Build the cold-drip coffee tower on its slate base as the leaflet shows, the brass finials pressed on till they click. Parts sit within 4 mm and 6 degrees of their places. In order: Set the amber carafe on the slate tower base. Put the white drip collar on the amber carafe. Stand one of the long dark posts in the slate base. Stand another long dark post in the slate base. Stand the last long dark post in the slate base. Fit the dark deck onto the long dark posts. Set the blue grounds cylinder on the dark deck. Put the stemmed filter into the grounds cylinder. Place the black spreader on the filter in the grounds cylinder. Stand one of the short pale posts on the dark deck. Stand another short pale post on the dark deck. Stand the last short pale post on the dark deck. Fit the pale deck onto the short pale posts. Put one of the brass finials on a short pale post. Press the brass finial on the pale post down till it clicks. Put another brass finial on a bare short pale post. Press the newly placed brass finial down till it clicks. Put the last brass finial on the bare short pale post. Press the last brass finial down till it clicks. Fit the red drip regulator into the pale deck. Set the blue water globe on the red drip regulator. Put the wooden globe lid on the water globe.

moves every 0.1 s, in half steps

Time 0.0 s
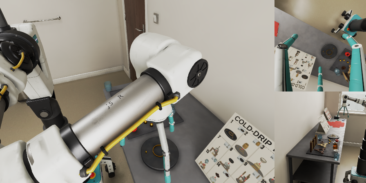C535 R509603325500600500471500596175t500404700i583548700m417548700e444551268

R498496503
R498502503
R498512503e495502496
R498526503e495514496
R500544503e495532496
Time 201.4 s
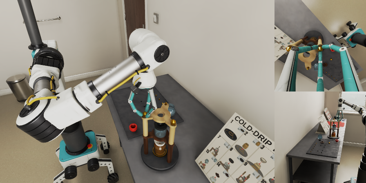C535 R504612373499600500443499582014t500486698i511507699m488507699e434573331

Rt500505499m509494497
Rt500502500i496498499m504497499
R496500502t500499500i501500500m500501500
Ri501501500m499501500
Rt500499500i501501500m499501500
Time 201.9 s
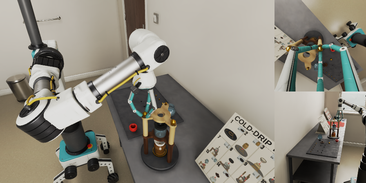C535 R504612373499600500443499582017t500485699i513507699m487508699e434573331

Rt500498500i502501500m498501500
Rt500498500i502501500
Rt500498500i502502500
Ri502502500m498501500
R499486502t500498500i502501500
R499472502500500497500t500499501i500499500m500499500
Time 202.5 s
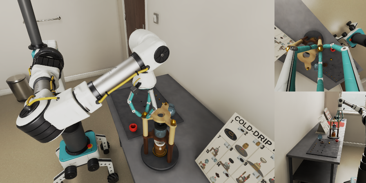C535 R504613373499600500443499582024t500482699i516510699m484510699e434573331

R499462502t500503501i496497500m503498500
R496460502
R496466502t500505500i496498500m504498500
R497472503t500506500i496498500m503498500
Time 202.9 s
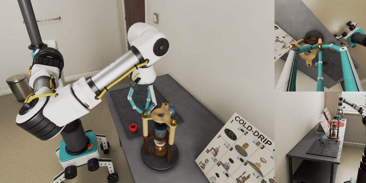C535 R504607373500600500443500582016t500485700i512507699m487508699e434571332

Rt500506500i496498500m503498500
R497490503t500505500i496498500m503498500
R496498502t500506500i496498500m503498500
R496504502t500505500i496498500m503498500
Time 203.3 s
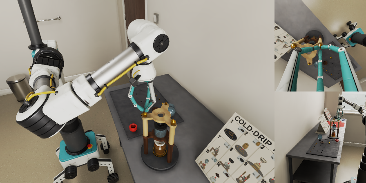C535 R504606373500600500443500582004t500493700i507504699m491505699e435570332

R496506502t500505500i496498500m504498500
R496508502i496497500
R499508502m504498500
R499512502t500502499m504497500
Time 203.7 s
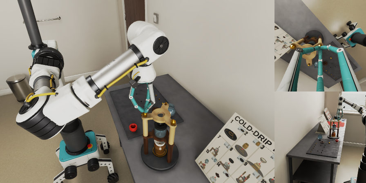C535 R504607373500600500443500582000t500495701i505504701m493504700e434571332

R497514500t500503498i497497498m502499499
R498516499t500508496i490494495m508495496
R497518497t500510497i489493495m509494496
R498522496
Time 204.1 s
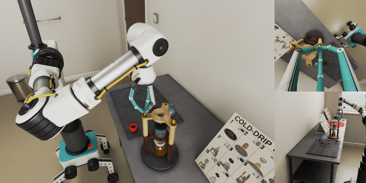C535 R504608373500600500442500582000t500496699i505504700m495504699e434572331

R500524497
R500524497
hold
hold
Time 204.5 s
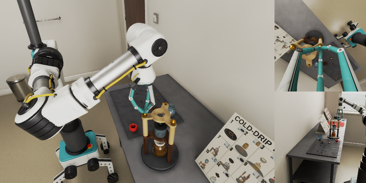C535 R504608373501600500442500582000t500497699i505505700m495504699e434572331

R500526497
R501530496
R499534494
R499536494
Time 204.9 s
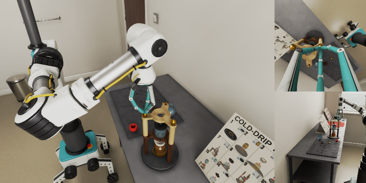C535 R504608373501600500442500582000t500497699i505505700m495504699e434572331

hold
hold
hold
R500524497
R499512502
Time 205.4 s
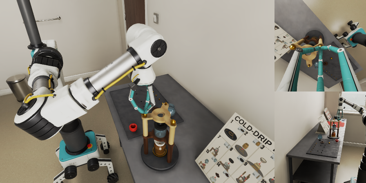C535 R504609373501600500442500582000t500497699i505505699m494505699e434573331

R499498504
R498488506
R496476507t500501499i496495498m503497498
R495466506t500489500i507502499m493503499
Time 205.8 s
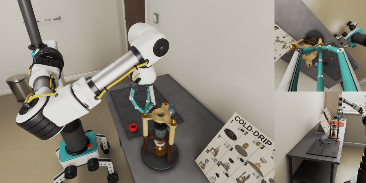C535 R504608373500600500443500582000t500497700i504505700m495504700e434571332

R495456506t500482500i514506500m487507500
R495446509t500484500i514507500m487507501e501464506
R496440517t500491500e504454508
R495456540
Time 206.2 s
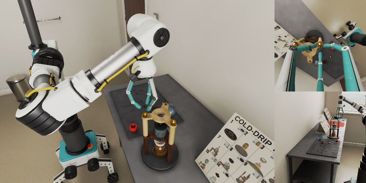C535 R504601374500600500443500582031t500478699i519511699m481511700e435566333

R495480566
R494516591e526484516
R494544610e534500518
R494562620e540508521
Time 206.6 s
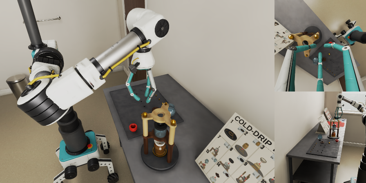C535 R504601385500600500443500582032t500477699i520511699m481511700e439561335

R493572624
R493574624
R491576626
R491576626
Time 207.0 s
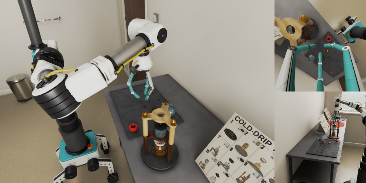C535 R503610402500600499443500582032t500477699i520511699m481511700e446559340

R493578624
R492580621e556474552
R494582620e559478557
R493590614e563498558
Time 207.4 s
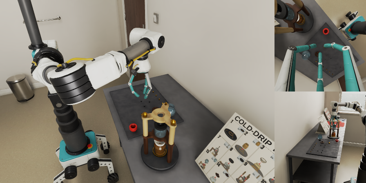C535 R503623421500600499443500582032t500477699i520511699m481511700e455555349

R493596609501500498500e565512560
R493608596e562522557
R493616583e556524555
R494626560e547532544
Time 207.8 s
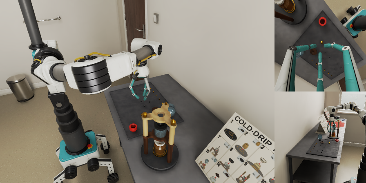C535 R502640438500600499443501582032t500477699i520511699m481511700e465556359

R495632537e535538529
R496626517
R496612507
R496586502
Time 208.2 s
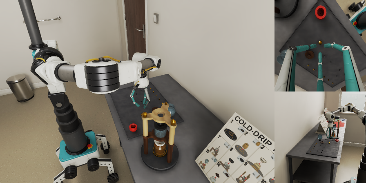C535 R502658443500600499443500582032t500477699i520511699m481511700e471561364

R496564502
R497540500e504532498
R499524502e501530493
Re499528492
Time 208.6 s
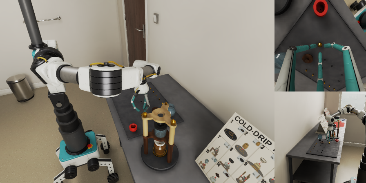C535 R502668443500600500443500582032t500477699i520511699m481511700e472566365

hold
hold
hold
hold
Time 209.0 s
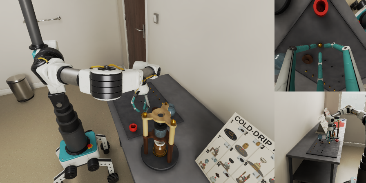C535 R502669443500600500443500582032t500477699i520511699m481511700e472568364

hold
R496516499
R496532499
R496544499
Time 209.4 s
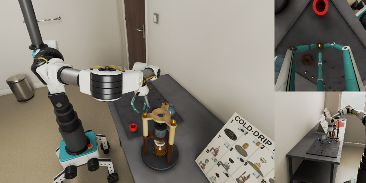C535 R501672443500600500443500582032t500477699i520511699m481511700e472568364

R497542500
R497532500
R496520502
R496510502
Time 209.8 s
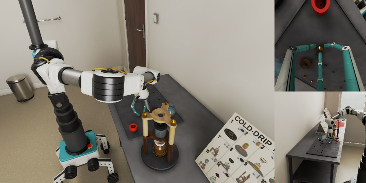C535 R501677443500600500443500582032t500477699i520511699m481511700e473571365

hold
R497500500
Rt500503500i498499500m503499500
Rt500505500i496498500m505498500
Rt500505500m505497500
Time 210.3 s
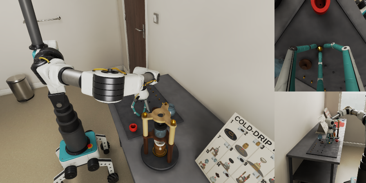C535 R501678443500600500443500582027t500480699i518510699m483510700e473571365

Rt500505500i496498500m504497500
Rt500505500i496498500m504497500
Rt500505500i496498500m505497500
Rt500500499i496498501m501500500
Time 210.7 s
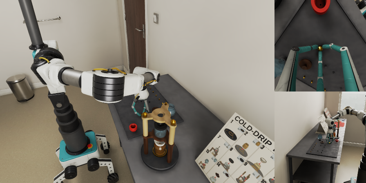C535 R501678443500600500443500582017t500485700i513508699m487508700e473571365

Rt500502499i499500500m502498499
Rt500506498i494497498m507495497
Rt500510498i491495496m512493496
Ri491494496
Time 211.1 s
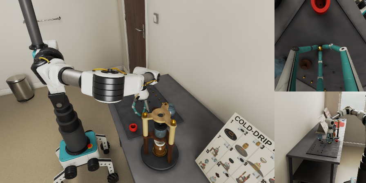C535 R501678443500600500443500582015t500487699i512508700m488507700e473571365

hold
hold
R499480502
R499460502e492486491
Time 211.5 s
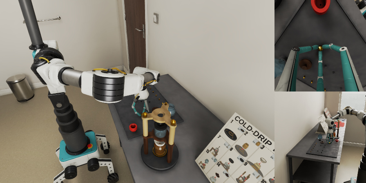C535 R501678443500600500443500582014t500487699i512507699m489507700e473571365

R498426499e486474486
R500400497e481464482
R503378490e475462471
R507366482e469462469
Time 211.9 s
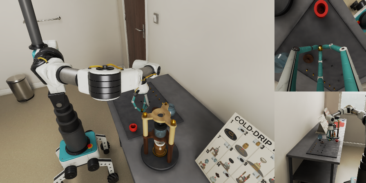C535 R502665442500600500443500582014t500487699i512507699m489507700e471566363

R513362469e464462465
R519362459
R524366447
R529372438t500508497i489494495m511492495
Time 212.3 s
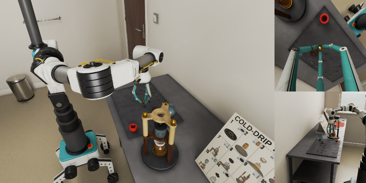C535 R505644436500600500443500582014t500487699i512507699m489507700e465560357

R533376429t500509497i487493495m512492495
R537382421t500511496i486492494m514491494
R541388414i487492495
R543396408t500509497i489493496m512493495
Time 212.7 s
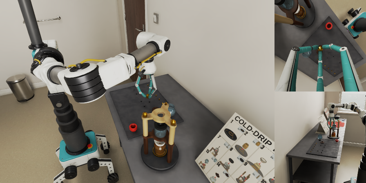C535 R511626425500600500443500582014t500487699i512507699m488507700e459558352

R544400404t500507498i491494497m510494496e471490476
R547402401e474486481
R548404399
R548408399t500507498i490494496
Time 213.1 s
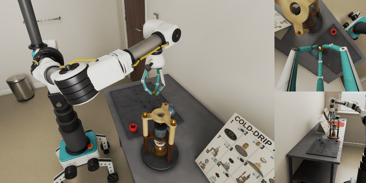C535 R518611410500600501443499582014t500487699i512507699m489507700e455557349

R547420404
R543436408
R536470423
R526502441
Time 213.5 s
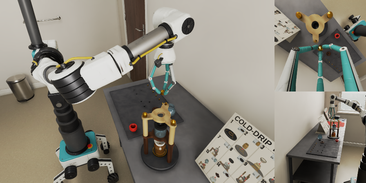C535 R526601395500600501443499582014t500487699i512507699m489507700e454555348

R514524465
R507532482
R501526493
R497518500
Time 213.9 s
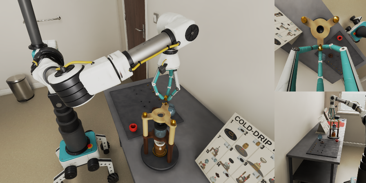C535 R528605390500600500443500582014t500487699i512507699m489507700e454557347

R496510502
hold
hold
hold
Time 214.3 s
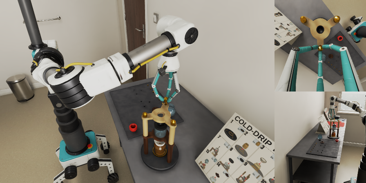C535 R528607390500600500443500582014t500487699i512507699m489507700e454558347

hold
R497498503
R499500504501500498500
R499504504
R499508504
R497510503501500498500
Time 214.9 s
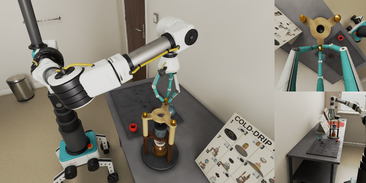C535 R528608391501600500443500582014t500487699i512507699m489507700e454558346

R497512503
R496512502
R497514500
R497514500
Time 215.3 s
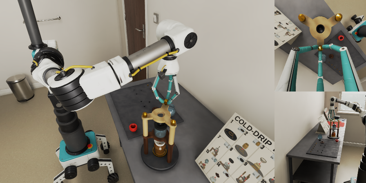C535 R528611391501600501443500582014t500487699i512507699m489507700e453559346

R497514500
R496510502
hold
hold
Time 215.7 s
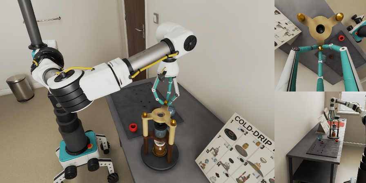C535 R528612391501600501443500582014t500487699i512507699m489507700e453560345

Rt500508497i489492495m512494495
Rt500510497i487492495m513493495
Rm514492495
Rm512493495
Rt500504499i494497498m505497498
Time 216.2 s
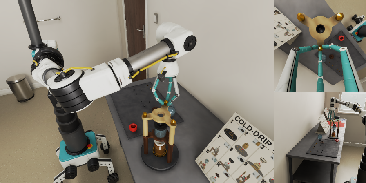C535 R528612391501600501443500582015t500486699i513507699m488507699e453560345

Rt500499500i501500500m500501500
Rt500499500m499501500
Rt500498500i501501500m499501500
Rt500498500i502501500m498501500
Rt500497500i503502500m497501500
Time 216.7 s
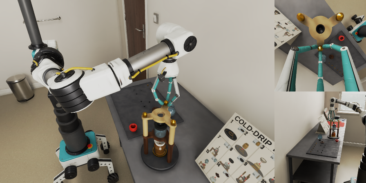C535 R528613391501600501443500582020t500483699i515508699m487509700e453560345

Ri502501500m497501500
hold
R497486500t500499500
R497472500499500502500t500501500m501499500e502482507
R496462502t500505500i496498500m505497500e505480509
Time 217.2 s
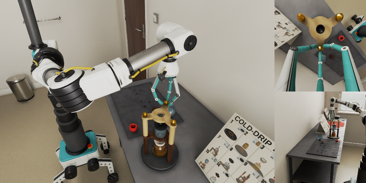C535 R528611390501600501443500582024t500482699i516509699m484509700e453560345

R496460502
R496466502t500505500m505497500
R497474500t500505500i496498500m505497500
R496482502t500505500m505497500
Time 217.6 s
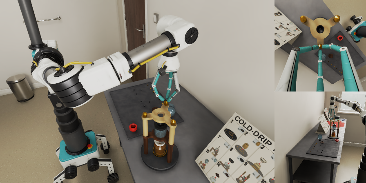C535 R528606390500600500443500582011t500489699i512507699m491505700e453557347

R497490503t500505500i496498500m505497500
R497498503t500505500i496498500m505497500
R496504502t500505500
R496506502t500504500i496498501
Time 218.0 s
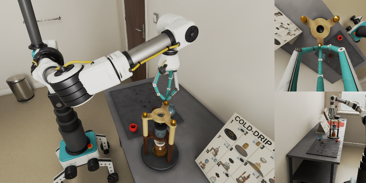C535 R528606391500600500443500582001t500494700i507504699m495503700e454557347

R496506502i496498500
R497508500i495497500
R497512500t500506498i495497498m507495497
R497516500t500507497i494496497m508494496
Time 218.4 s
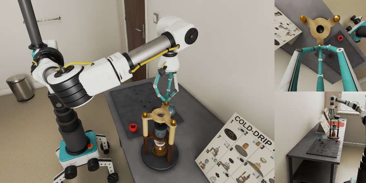C535 R528608391500600500443500582000t500495700i506503700m495503701e453557346

R497516500
R498520499t500509497i490494496m512492495
R500526497
R499530494
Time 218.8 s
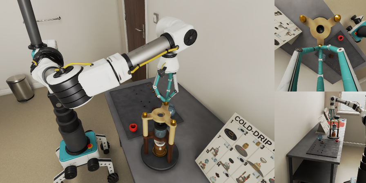C535 R528608391501600501442500582000t500496699i506504700m496504700e453558346

R501536493
R501538493
hold
hold
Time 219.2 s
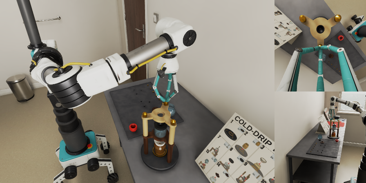C535 R528608391502600501442500582000t500496699i506504699m496504700e453558346

hold
R499524494
R500512497
R498500499
